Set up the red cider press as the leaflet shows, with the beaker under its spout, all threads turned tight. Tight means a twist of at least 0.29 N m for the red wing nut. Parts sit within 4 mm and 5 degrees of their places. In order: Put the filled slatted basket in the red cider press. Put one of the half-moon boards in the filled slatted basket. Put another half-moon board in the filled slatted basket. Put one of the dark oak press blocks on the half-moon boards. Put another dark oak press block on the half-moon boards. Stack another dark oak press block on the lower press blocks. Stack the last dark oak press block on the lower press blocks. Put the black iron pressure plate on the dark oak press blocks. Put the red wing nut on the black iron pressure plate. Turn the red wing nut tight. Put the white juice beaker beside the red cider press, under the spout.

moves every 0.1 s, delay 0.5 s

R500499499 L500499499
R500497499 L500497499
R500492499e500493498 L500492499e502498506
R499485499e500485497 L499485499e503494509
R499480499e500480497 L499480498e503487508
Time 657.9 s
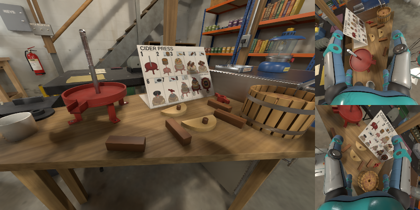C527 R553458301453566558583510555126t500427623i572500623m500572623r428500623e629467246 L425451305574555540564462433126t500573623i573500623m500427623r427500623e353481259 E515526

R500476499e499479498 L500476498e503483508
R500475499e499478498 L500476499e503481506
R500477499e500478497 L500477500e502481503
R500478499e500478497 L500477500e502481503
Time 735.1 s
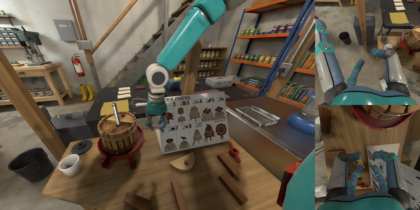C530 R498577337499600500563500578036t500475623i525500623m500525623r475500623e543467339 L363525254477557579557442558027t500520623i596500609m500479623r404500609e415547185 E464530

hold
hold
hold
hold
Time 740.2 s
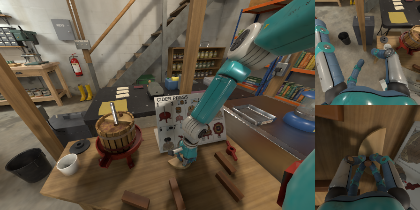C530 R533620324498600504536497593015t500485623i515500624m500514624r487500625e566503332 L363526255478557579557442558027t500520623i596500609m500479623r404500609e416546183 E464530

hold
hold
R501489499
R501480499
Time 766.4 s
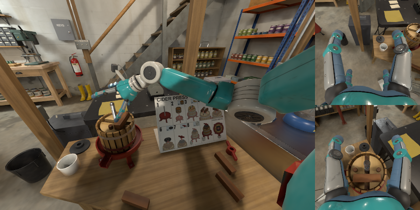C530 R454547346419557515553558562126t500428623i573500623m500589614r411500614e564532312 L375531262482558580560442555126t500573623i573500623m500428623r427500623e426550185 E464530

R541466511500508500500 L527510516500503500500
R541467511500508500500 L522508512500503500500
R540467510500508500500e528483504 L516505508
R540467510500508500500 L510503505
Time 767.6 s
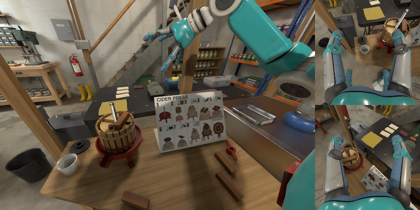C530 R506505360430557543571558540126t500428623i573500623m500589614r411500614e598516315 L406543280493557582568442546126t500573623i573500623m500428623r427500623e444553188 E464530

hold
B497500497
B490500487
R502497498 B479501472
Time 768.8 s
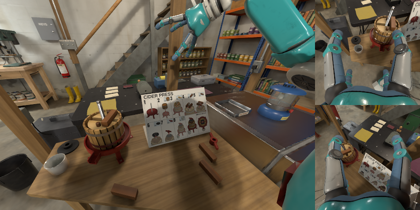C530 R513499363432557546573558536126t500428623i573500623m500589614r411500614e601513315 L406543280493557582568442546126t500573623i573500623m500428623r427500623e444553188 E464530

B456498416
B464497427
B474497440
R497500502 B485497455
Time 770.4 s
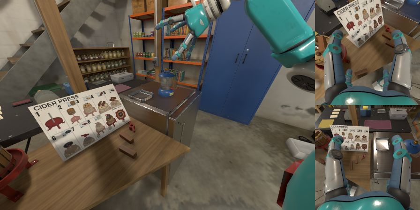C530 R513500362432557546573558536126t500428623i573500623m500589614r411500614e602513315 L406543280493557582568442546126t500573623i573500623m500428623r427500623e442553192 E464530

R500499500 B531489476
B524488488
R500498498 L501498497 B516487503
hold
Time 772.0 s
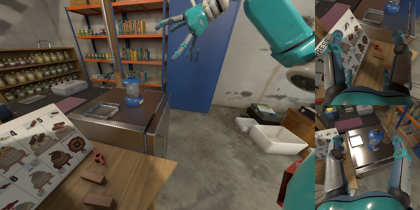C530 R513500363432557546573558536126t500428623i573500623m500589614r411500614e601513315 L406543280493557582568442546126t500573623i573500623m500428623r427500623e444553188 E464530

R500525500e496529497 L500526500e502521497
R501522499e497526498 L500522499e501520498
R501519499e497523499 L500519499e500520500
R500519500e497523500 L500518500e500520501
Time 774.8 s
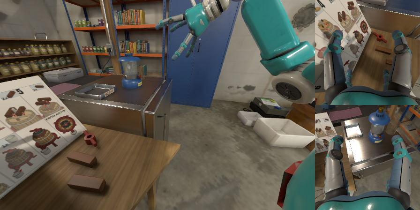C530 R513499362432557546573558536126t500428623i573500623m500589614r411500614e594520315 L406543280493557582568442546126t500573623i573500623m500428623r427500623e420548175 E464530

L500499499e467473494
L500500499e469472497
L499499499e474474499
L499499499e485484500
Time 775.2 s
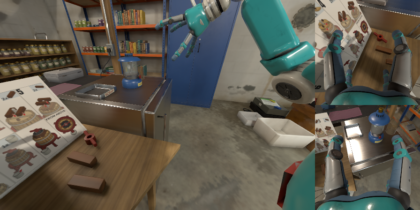C530 R513499362432557546573558536126t500428623i573500623m500589614r411500614e594520315 L406543280493557582568442546126t500573623i573500623m500428623r427500623e403539170 E464530

Le496494500
hold
hold
hold
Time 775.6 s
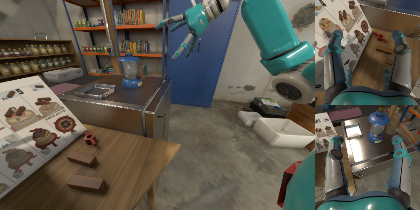C530 R513499362432557546573558536126t500428623i573500623m500589614r411500614e594520315 L406543280493557582568442546126t500573623i573500623m500428623r427500623e390527168 E464530

L509502503499501500500e509511505
L520506507499502500500e520522511
L532511511500504500500e532532515
L540515515500506500500e544538517
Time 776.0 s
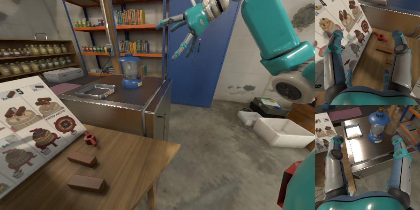C530 R513499362432557546573558536126t500428623i573500623m500589614r411500614e594520315 L406543280494557582568442546126t500573623i573500623m500428623r427500623e389526168 E464530

L545516517500506500500e551536519
L547517517500506500500e542525518
L546518516500506500500e529515517
L542516516501506500500
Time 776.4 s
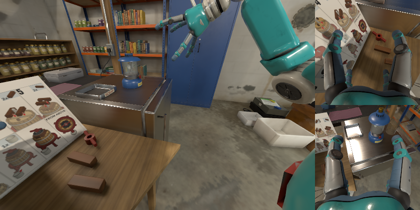C530 R513499362432557546573558536126t500428623i573500623m500589614r411500614e594520315 L412545282495558581569443545126t500573623i573500623m500428623r427500623e397535172 E464530

L535513514501505500500
L529510510500504500500
L521507506
L513504504500502500500
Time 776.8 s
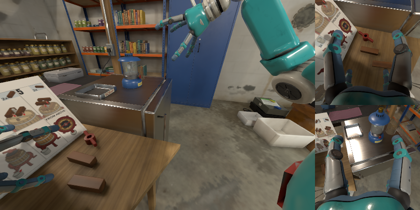C530 R513499362432557546573558536126t500428623i573500623m500589614r411500614e594520315 L434554290504558581573443538126t500573623i573500623m500428623r427500623e415546180 E464530

L506502502
hold
hold
hold
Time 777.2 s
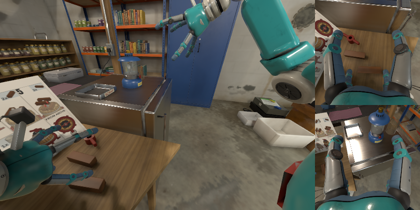C530 R513499362432557546573558536126t500428623i573500623m500589614r411500614e594520315 L447559295508558581575443533126t500573623i573500623m500428623r427500623e423549185 E464530

hold
hold
hold
Lm500489494r487500493
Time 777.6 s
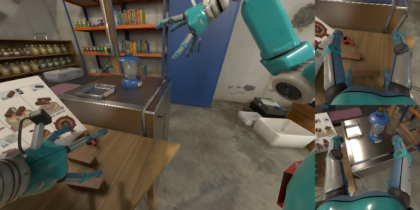C530 R513499362432557546573558536126t500428623i573500623m500589614r411500614e594520315 L449560296509558581575442532126t500573623i573500623m500428623r427500623e423549186 E464530

Lm500487493r486500492
Lm500488493r487500492
Lm500489492r490500493
Lm500492494
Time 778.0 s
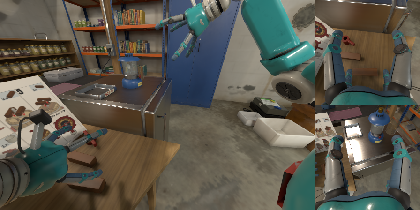C530 R513499362432557546573558536126t500428623i573500623m500589614r411500614e594520315 L449560296509558581575442532126t500573623i573500623m500428623r427500623e423549186 E464530

Lm500494496
hold
hold
hold
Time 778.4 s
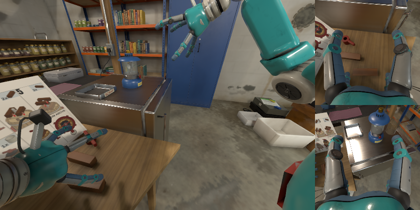C530 R513499362432557546573558536126t500428623i573500623m500589614r411500614e594520315 L449560296509558581575442532126t500573623i573500623m500416617r414500616e423549186 E464530

L498506503e496498501
L496513506500501499500
L496520506
L496524504
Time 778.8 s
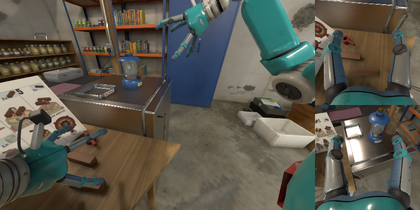C530 R513499362432557546573558536126t500428623i573500623m500589614r411500614e594520315 L449560296509558581575442532126t500573623i573500623m500409612r409500612e423549186 E464530

L498523502
L500519501
L501514500e500501498
L500509499
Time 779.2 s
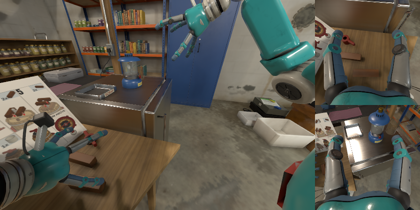C530 R513499362432557546573558536126t500428623i573500623m500589614r411500614e594520315 L447566298511558581575442532126t500573623i573500623m500408612r409500612e422548186 E464530

L499504499
hold
hold
hold
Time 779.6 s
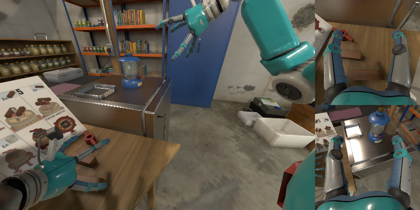C530 R513499362432557546573558536126t500428623i573500623m500589614r411500614e594520315 L447575299511558581575442532126t500573623i573500623m500408612r409500612e423549185 E464530

Lm500511507r509500506
Lm500513508r513500508
Lm500513508r513500508
Lm500511505r513500506
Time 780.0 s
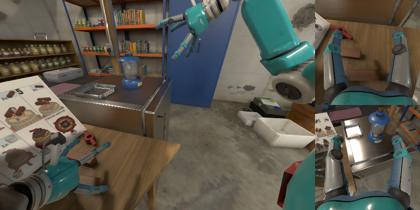C530 R513499362432557546573558536126t500428623i573500623m500589614r411500614e594520315 L447576299511558581575442531126t500573623i573500623m500408612r409500612e423549185 E464530

Lm500510504r511500504
Lm500511504r514500505
Lm500514505r514500505
Lm500514505r514500505
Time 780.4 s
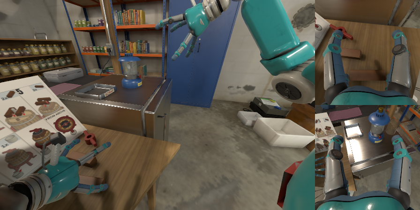C530 R513499362432557546573558536126t500428623i573500623m500589614r411500614e594520315 L447576299511558581575442532126t500573623i573500623m500418618r417500618e423549185 E464530

Lr514500505
hold
hold
L501490500
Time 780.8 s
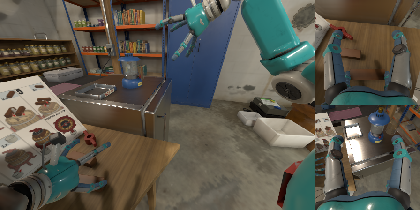C530 R513499362432557546573558536126t500428623i573500623m500589614r411500614e594520315 L447576299511558581575442532126t500573623i573500623m500422620r423500620e423549185 E464530

L501481500
L500475499
L500475499
L500480500
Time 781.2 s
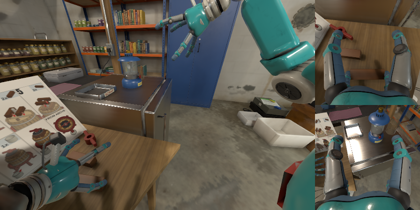C530 R513499362432557546573558536126t500428623i573500623m500589614r411500614e594520315 L447576299511558581575442531126t500573623i573500623m500423620r423500620e423549185 E464530

L501486500e495497503
L501492499
L500497499
hold
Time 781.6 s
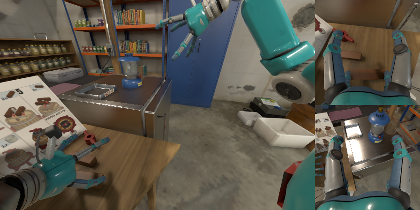C530 R513499362432557546573558536126t500428623i573500623m500589614r411500614e594520315 L447568299511558581575442532126t500573623i573500623m500423620r423500620e422549186 E464530

hold
E506500
E523500
E550500
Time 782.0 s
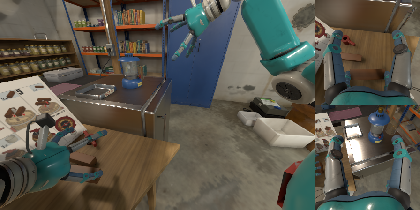C530 R513499362432557546573558536126t500428623i573500623m500589614r411500614e594520315 L447564299511558581575442532126t500573623i573500623m500423620r423500620e421548187 E464530

E580500
E608500
E631500
E649500
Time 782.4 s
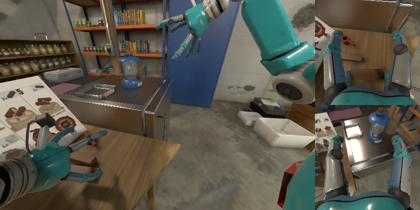C530 R515499362433557547574558535126t500428623i573500623m500589614r411500614e595520313 L448564299512558581575442530126t500573623i573500623m500423620r423500620e420548188 E465530

E659500
E662500
E656500
E643500
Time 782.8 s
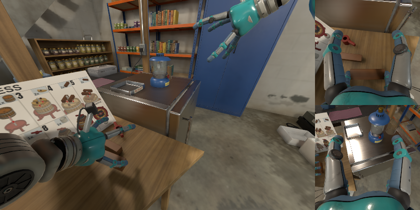C530 R570499343459557571582558501126t500428623i573500623m500589614r411500614e622520264 L483564314545558568581442496126t500573623i573500623m500423620r423500620e411548225 E490530

E623500
E597500
E566500
hold
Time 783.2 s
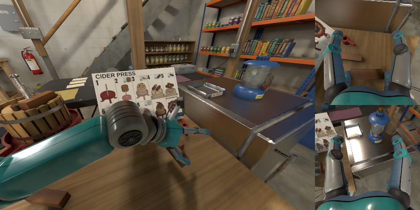C530 R628499269514557581563558448126t500428623i573500623m500589614r411500614e617520176 L542564303578558523559442444126t500573623i573500623m500423620r423500620e430548281 E530530

hold
hold
hold
hold
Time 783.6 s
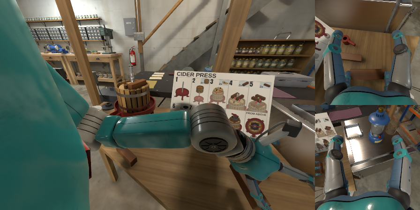C530 R633499210547557567535558426126t500428623i573500623m500589614r411500614e584520130 L571564277581558488530442424126t500573623i573500623m500423620r423500620e460548305 E555530

hold
hold
L496492506500501500500
L492483513500502500500
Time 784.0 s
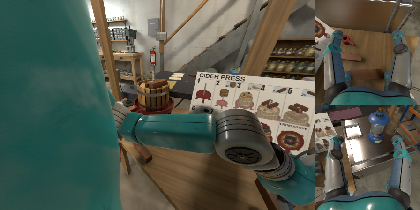C530 R631499199552557563529558424126t500428623i573500623m500589614r411500614e575520123 L575564271580558481524442422126t500573623i573500623m500423620r423500620e466548308 E560530

L488475520500503500500
L485469525500503500500
L482465529500504500500e490483537
L481464531500504500500e489478540
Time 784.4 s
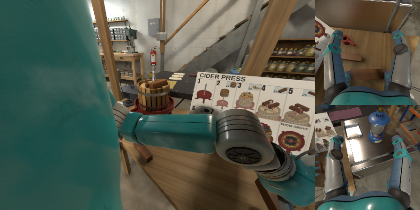C530 R631499199553557563528558424126t500428623i573500623m500589614r411500614e575520123 L574564271579558481523442422126t500573623i573500623m500423620r423500620e466548309 E560530

L481462532500504500500
L481462531500504500500
L481462531500505500500
L481463531500505500500
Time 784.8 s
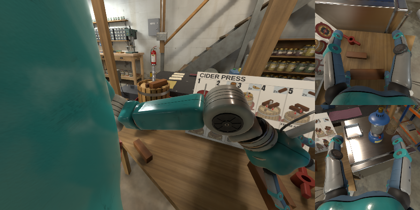C530 R631499199553557563528558424126t500428623i573500623m500589614r411500614e575520123 L569552281579557477520442421126t500573623i573500623m500423620r423500620e462542322 E560530

L481463531500504500500
L481462531500504500500e481465527
L481462531500504500500
L481462531500504501500
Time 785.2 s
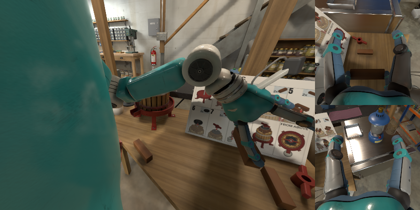C530 R631499199553557563528558424126t500428623i573500623m500589614r411500614e575520123 L559534297577557472514442420126t500573623i573500623m500423620r423500620e457531338 E560530

L481463531499505501500
L480464532499505500500
L477468533500505500500
L475472534500505500500
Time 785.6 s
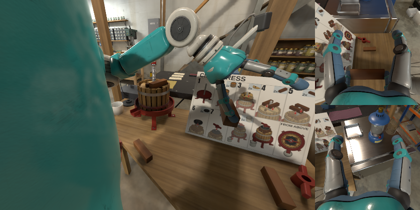C530 R631499199553557563528558424126t500428623i573500623m500589614r411500614e576520123 L552520309575557468509442419126t500573623i573500623m500423620r423500620e448516349 E560530

L473476536499506500500
L471481538499506500500e483495497
L468487538500506500500e485499496
L467492538500507500500
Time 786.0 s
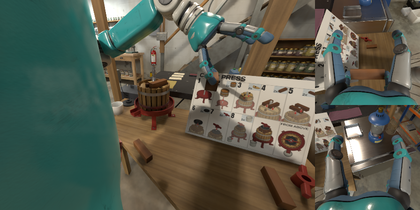C530 R631499199553557563528558424126t500428623i573500623m500589614r411500614e575520123 L543504323573557463504442419126t500573623i573500623m500423620r423500620e439503354 E560530

L467496538500507500500
L466498539500506500500
L466498539500506500500
L466498539500507500500
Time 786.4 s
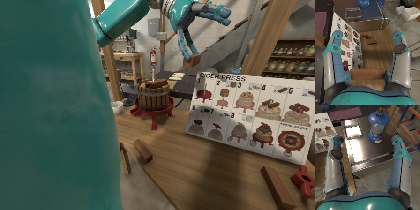C530 R631499199553557563528558424126t500428623i573500623m500589614r411500614e575520123 L531495340570557456497442419126t500573623i573500623m500423620r423500620e431500353 E560530

L466498538500507501500
L467501537500506501500e497480504
L470510534500506500500e494477503
L474522529500505500500e497486502
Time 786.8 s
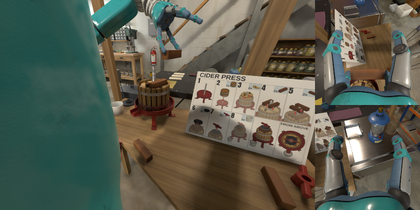C530 R631499199553557563528558424126t500428623i573500623m500589614r411500614e576520123 L514494360565557449488442420126t500573623i573500623m500423620r423500620e427498353 E560530

L484534518e499503499
L495540507
L499537500
L500529499
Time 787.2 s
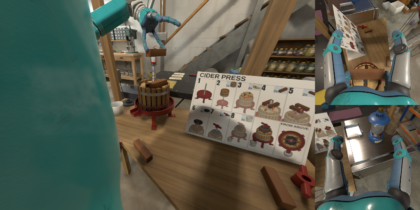C530 R631499199553557563529558424126t500428623i573500623m500589614r411500614e575520123 L500496376559557443480442421126t500573623i573500623m500423620r423500620e425491354 E560530

L500520499
L500513500
hold
L499500500
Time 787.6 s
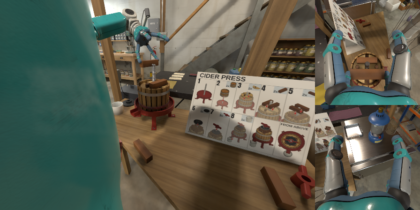C530 R631500199553557563528558424126t500428623i573500623m500589614r411500614e575520123 L496511381558557442478442422126t500573623i573500623m500423620r423500620e425495353 E560530

hold
hold
hold
hold
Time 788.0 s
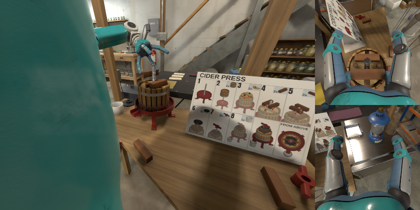C530 R631500199553557563528558424126t500428623i573500623m500589614r411500614e575520123 L496520381558557442479442422126t500573623i573500623m500423620r423500620e425498352 E560530

hold
L501504499
L502510499
L501512499
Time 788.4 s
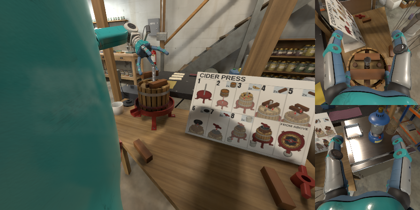C530 R631500199553557563528558424126t500428623i573500623m500589614r411500614e575520123 L495520381558557442479442421126t500573623i573500623m500423620r423500620e425498352 E560530

L500510499
L499509499
L499509500
L499509500
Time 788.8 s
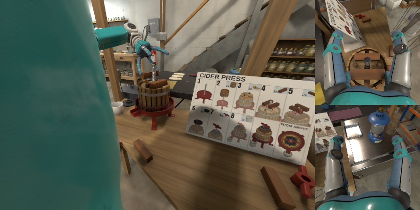C530 R631500199553557563528558424126t500428623i573500623m500589614r411500614e575520123 L496522381558558442479442421126t500573623i573500623m500423620r423500620e426500352 E560530

L500507500
hold
hold
L499500500
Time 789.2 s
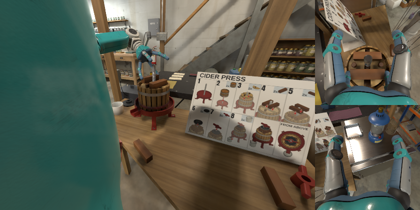C530 R631500199553557563528558424126t500428623i573500623m500589614r411500614e575520123 L496527380558558442479442421126t500573623i573500623m500423620r423500620e426502351 E560530

hold
Lm500494497r494500497
Lm500487492r487500492
Lm500487492r487500492
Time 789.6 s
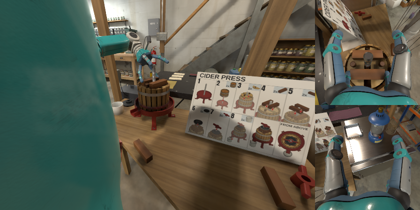C530 R631500199553557563528558424126t500428623i573500623m500589614r411500614e575520123 L496529380558558442479442421126t500573623i573500623m500423620r423500620e426503351 E560530

Lm500487491r488500492
Lm500494496r495500497
Lm500499500r500500501
Lm500503503r503500503
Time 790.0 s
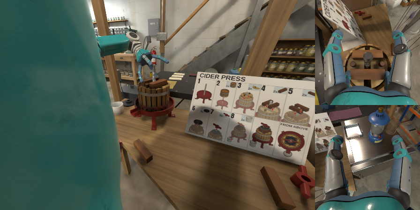C530 R631500199553557563528558424126t500428623i573500623m500589614r411500614e575520123 L496529380558558442479442421126t500573623i573500623m500421619r420500619e426503351 E560530

hold
hold
hold
E492500
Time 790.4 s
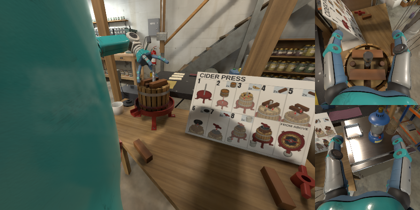C530 R631500199553557563528558424126t500428623i573500623m500589614r411500614e575520123 L496529380558558442479442421126t500573623i573500623m500408611r408500611e426503351 E560530

E468500
E437500
E413500
E409500
